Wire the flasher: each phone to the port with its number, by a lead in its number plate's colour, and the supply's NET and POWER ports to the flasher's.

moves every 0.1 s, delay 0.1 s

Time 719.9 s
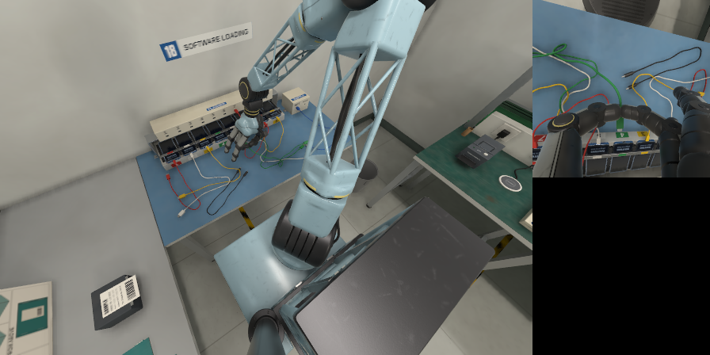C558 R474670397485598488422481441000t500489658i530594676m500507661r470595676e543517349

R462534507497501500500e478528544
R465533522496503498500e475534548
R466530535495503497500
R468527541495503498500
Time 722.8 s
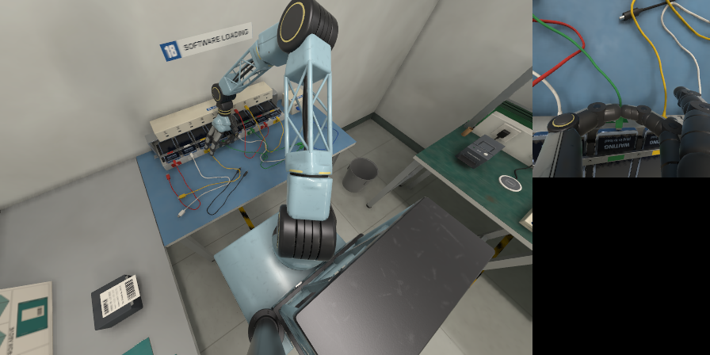C558 R442693425488597477422476442000t500488659i530595676m500507661r470595677e523552389

R494499507
R494499509
Rt500516489
hold
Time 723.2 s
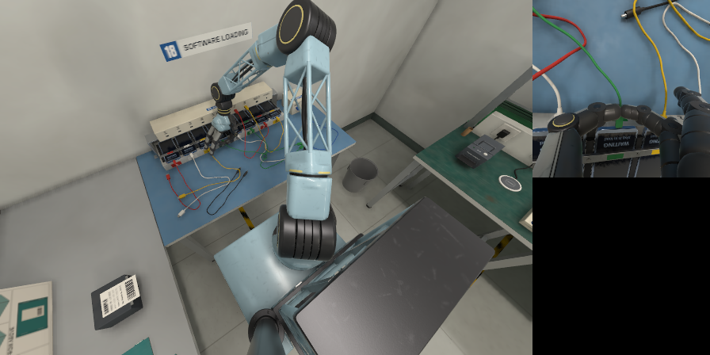C558 R441694426488596476423476441000t500488659i530595676m500507661r470595677e522553390

hold
hold
R498498504
R499498502
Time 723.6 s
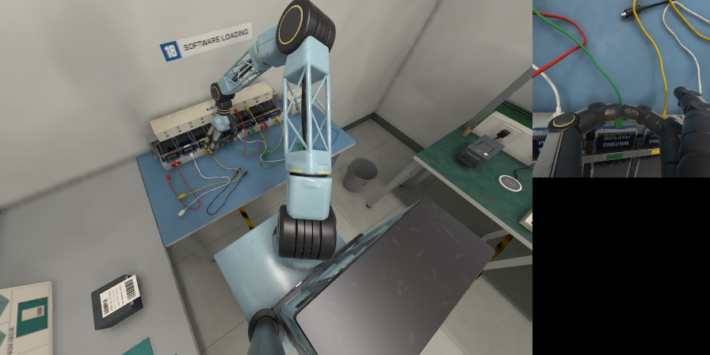C558 R441694426488596476423476441000t500489659i530595676m500507662r470595677e522553390

R500498500
R501499499
R501499499
hold
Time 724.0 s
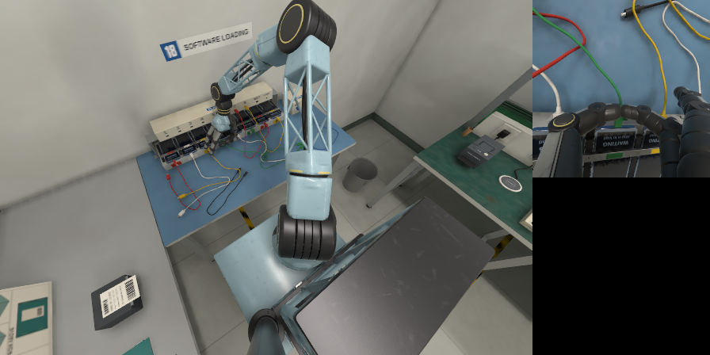C558 R441694426488596477423476441000t500489659i530595676m500507662r470595677e523553390

hold
Rt500514490i500503499m500478484r500503498
Rt500505494i500513493m500490491r500514492
Rt500495498i500521488m500505497r500524486
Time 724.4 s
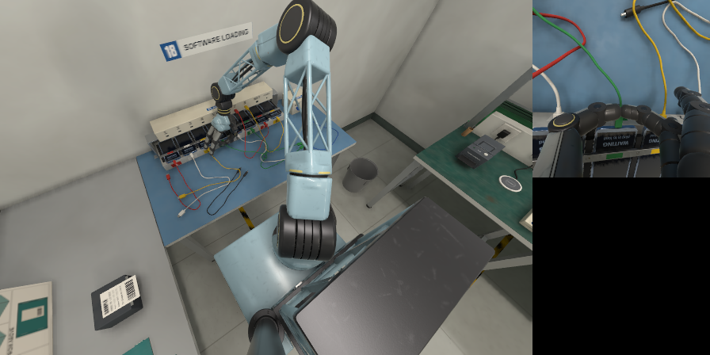C558 R441694426488596477423476441000t500489659i530596675m500507662r470596676e523553390

Rt500492499i500526483m500510499r500521487
R501499500t500491500m500511500r500516489
Ri500510492r500507494
Rt500497500m500503500r500505496
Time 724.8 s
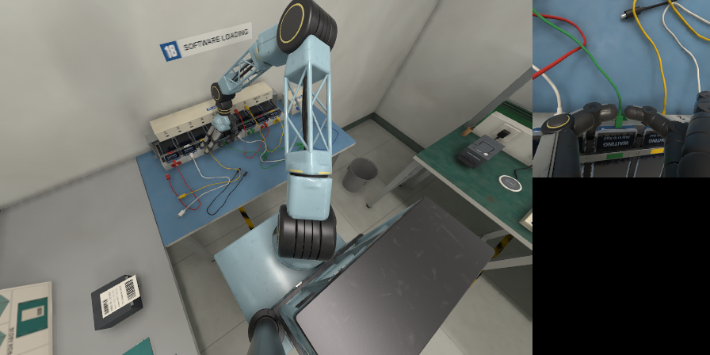C558 R442693426488596477423476441012t500481658i530623659m500516660r470618663e523553390

Rr500505496
Rt500501500r500505496
hold
hold
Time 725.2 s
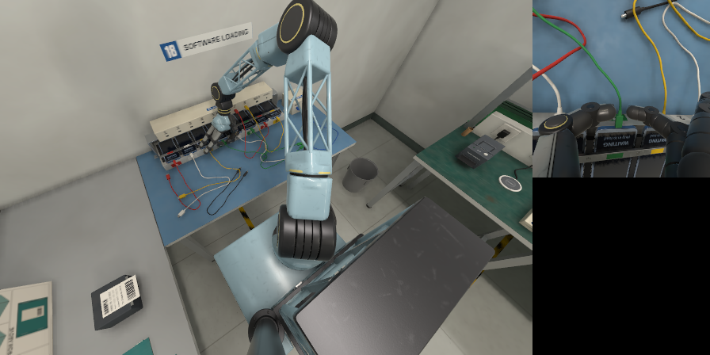C558 R442693426488596477423476441015t500480657i530624657m500518660r470623658e523552389

Rr500501499
R501498500t500498500m500501500
R504487499
R511473497500501500500
R525463495501507500500
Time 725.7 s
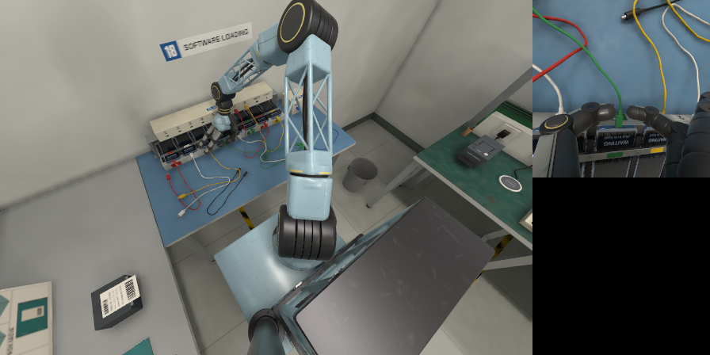C558 R442692425488597477423476441016t500479658i530624657m500519660r470625657e524551388

R540461495501516500500
R550463495501524499500
R554467497501529499500
R555475500502532498500
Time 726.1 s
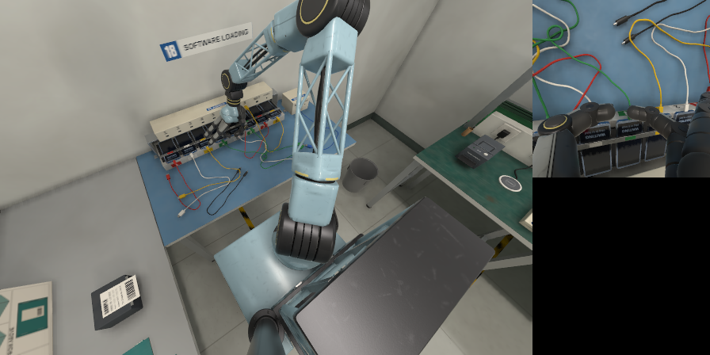C558 R457676424484597482412478458017t500478658i530624657m500519660r470625657e533536375

R557483503502534498500
R555491506501534497500
R553496508501534497500
R551499509501535497500
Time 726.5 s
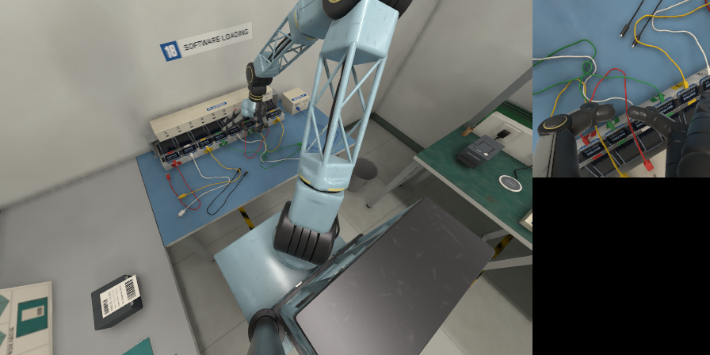C558 R480668425481598493402481503017t500478658i530624657m500519660r470625657e540522358

R551499508501535497500
R551499508500534496500
R550500508500534496500
R550504509500535496500
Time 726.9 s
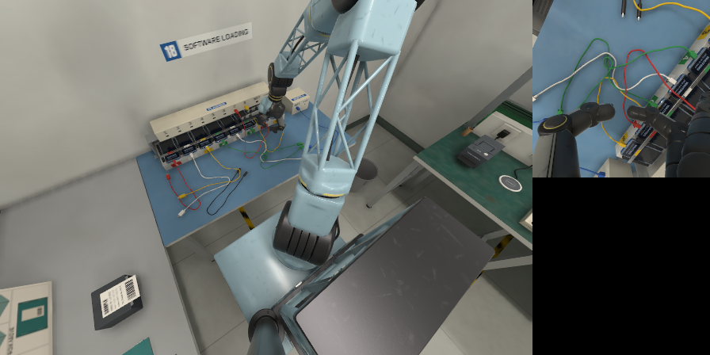C558 R501668429484599503415485551017t500478658i530624657m500519660r470625657e540517350

R552508509499534496500e498500500
R552517509499534496500
R551527509499534496500
R547536507499531497500
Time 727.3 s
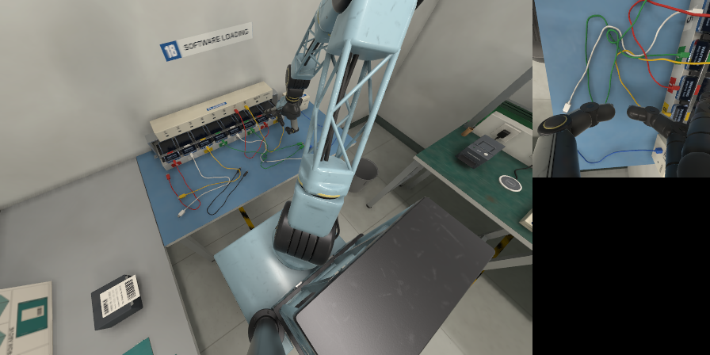C558 R523672433492599508450489586017t500478658i530624657m500519660r470625657e539517350

R542541505498527497500
R535537504499521498500
R524529503500514498500
R513516501
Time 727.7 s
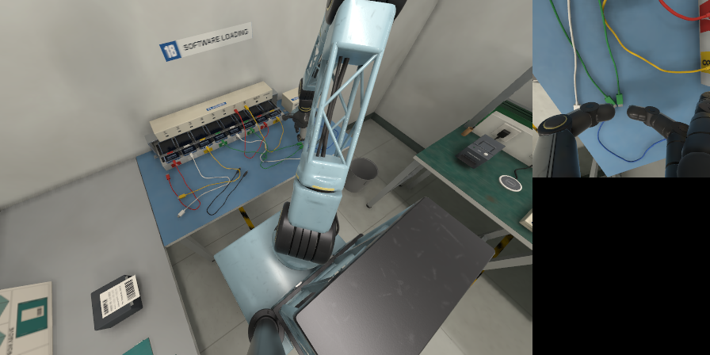C558 R541687435498600507488492599017t500478658i530624657m500519660r470625657e540524361

R504506500500501499500
hold
hold
hold
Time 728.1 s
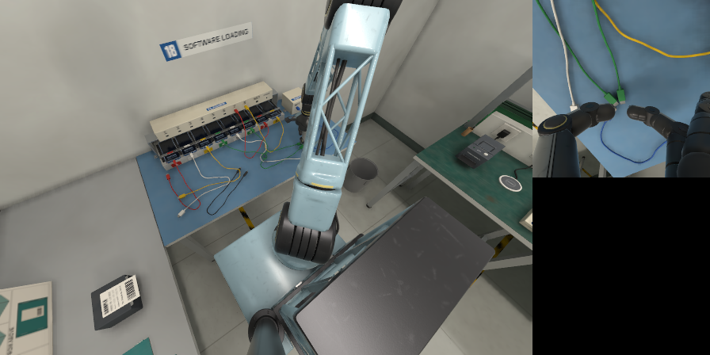C558 R545691435499600508494492600017t500478658i530624657m500519660r470625657e540527364

hold
hold
R500501500
hold
hold
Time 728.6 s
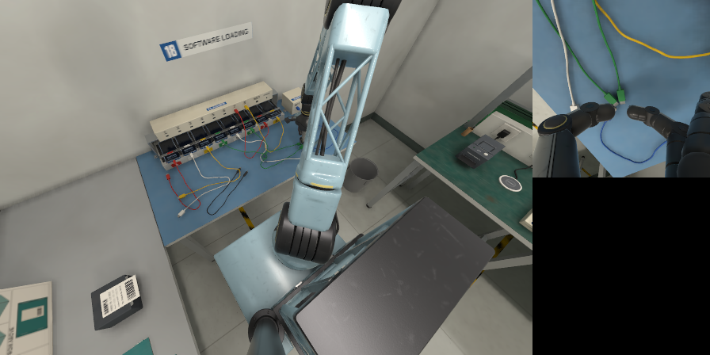C558 R545691435499600508493492599017t500478658i530624657m500519660r470625657e540527364

hold
R493509500500501500500
R487518500
R486523500
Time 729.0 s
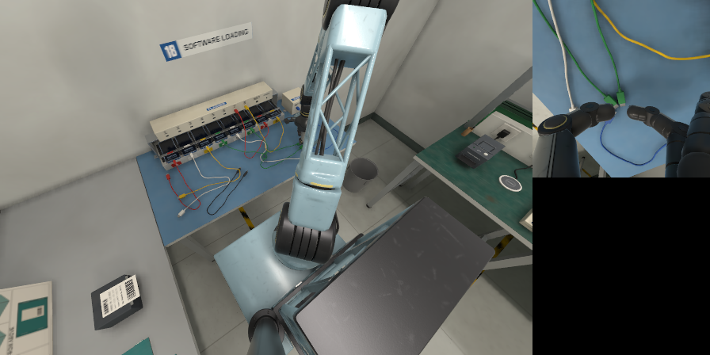C558 R543693435499600508494492600017t500478658i530624657m500519660r470625657e539527365

R490522500
R494519499
R496516500
R498513500
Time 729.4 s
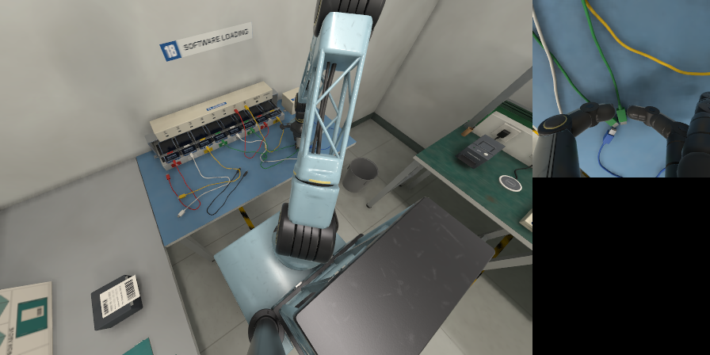C558 R539702435500600507494493600017t500478658i530624657m500519660r470625657e537533371

R499511500
R500506500
R500502499500501500500
Rt500502500m500498500
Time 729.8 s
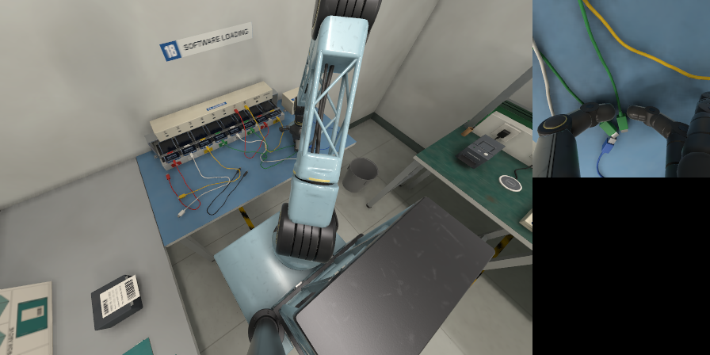C558 R539706435499600507494493600017t500479657i530624657m500519660r470625657e537535374

Rt500505500m500495500
R500500500t500505501
Rm500495500
Rt500503500m500495500
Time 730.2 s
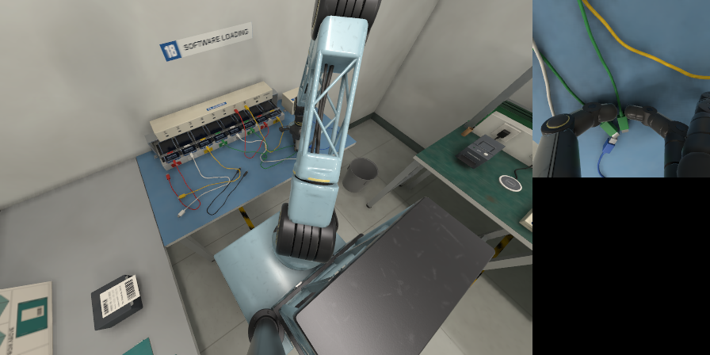C558 R539706435500600507495493600009t500482658i530624657m500515660r470625657e537535374

Rt500503500m500495500
Rt500504500m500495500
Rt500504500m500495500
Rt500504500m500495500
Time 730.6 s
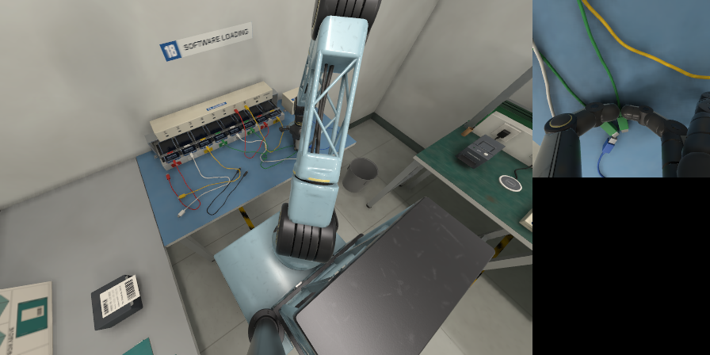C558 R539706435500600507495493600000t500486658i530624657m500509660r470625657e537535374

Rt500504500m500499500
Rt500505500
Rt500503498m500494497r500499501
Ri500498502m500493496r500496503
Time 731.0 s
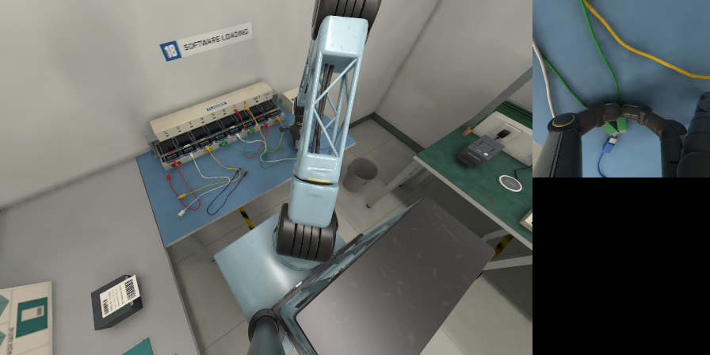C558 R539706435500600507495493600000t500489659i530624657m500509661r470625657e537535374

R500499500i500497503m500492496r500495504
R500495500r500495504
R500487500i500497502r500496503
R500479500i500498502r500496503
